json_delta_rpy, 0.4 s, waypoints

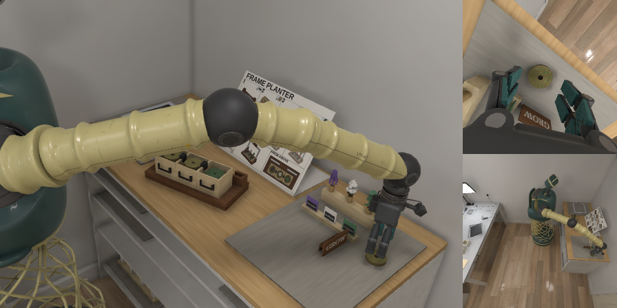R 971 -416 71, -1 1 -100, -74 -67 0, 75. Base. Camera 260 -1174 915, 29 80 -53, 95 -32 4

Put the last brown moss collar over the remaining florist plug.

{"arm": {"position": {"x": 0.9, "y": -0.9, "z": -40.0}, "rotation": {"roll": -0.2, "pitch": -0.5, "yaw": 0.0}}}
